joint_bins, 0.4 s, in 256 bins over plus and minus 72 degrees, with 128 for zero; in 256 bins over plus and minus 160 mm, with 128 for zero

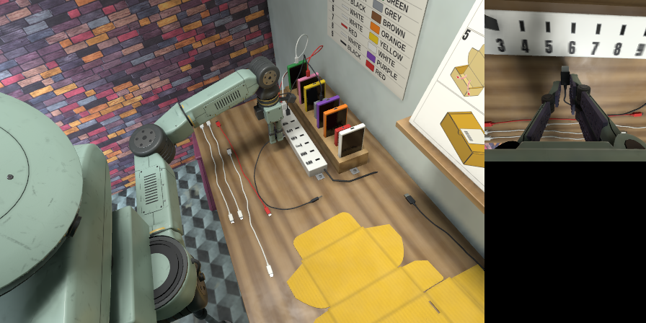R joints -93 100 85 83 80 96 7, 585 443 73, -1 -2 -100, 4 -100 2, 15. Torso joints 595. Base. Camera 425 -255 798, 3 66 -75, 94 -27 -20

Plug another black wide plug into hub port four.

127 125 130 130 131 125 129 24 128 128 128 128
